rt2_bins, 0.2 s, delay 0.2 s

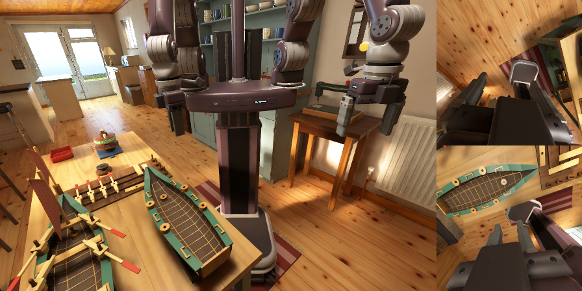R 312 -207 292, -2 1 -100, -86 -51 1, 34. L 405 288 309, 0 0 -100, 0 -100 0, 94. Base. Camera 872 -42 519, -89 -7 -46, -4 100 -6

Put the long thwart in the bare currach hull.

0 112 97 103 127 128 70 163 128 128 128 128 128 128 0 128 128 128
